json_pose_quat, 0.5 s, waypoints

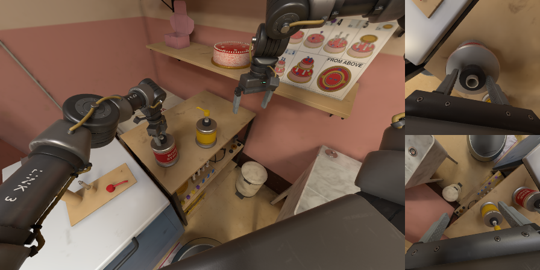R 481 -314 414, 0 0 -100, 0 100 0, 110. L 652 48 172, 0 0 -100, 89 -45 0, 62. Camera 127 -23 708, 66 -20 -73, -29 -96 0
{"right": {"position": [0.481, -0.314, 0.414], "rotation": [0.000, 0.000, -1.000, 0.000], "gripper": 0.110}, "left": {"position": [0.652, 0.048, 0.172], "rotation": [0.001, 0.852, 0.524, -0.002], "gripper": 0.062}}

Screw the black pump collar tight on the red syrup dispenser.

{"right": {"position": [0.481, -0.315, 0.413], "rotation": [0.000, 0.001, -1.000, 0.000]}, "left": {"position": [0.652, 0.048, 0.173], "rotation": [-0.003, 0.466, 0.885, -0.002]}}
